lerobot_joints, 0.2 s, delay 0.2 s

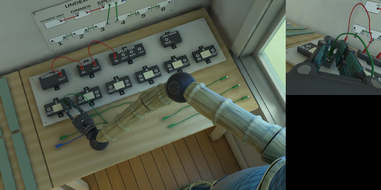R joints 75 -12 48 68 -10 79 133, 844 307 73, 99 17 0, 17 -99 -1, 24. Torso joints 779. Camera 224 287 1571, 30 -19 -94, -53 -85 0
{"j1.pos": 75.0, "j2.pos": -11.9, "j3.pos": 47.5, "j4.pos": 67.6, "j5.pos": -9.8, "j6.pos": 78.9, "j7.pos": 132.7, "grip.pos": 21, "t1.pos": 778.8}

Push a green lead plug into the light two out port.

{"j1.pos": 83.5, "j2.pos": -7.3, "j3.pos": 48.5, "j4.pos": 85.8, "j5.pos": -1.0, "j6.pos": 75.5, "j7.pos": 121.8, "grip.pos": 21, "t1.pos": 778.9}
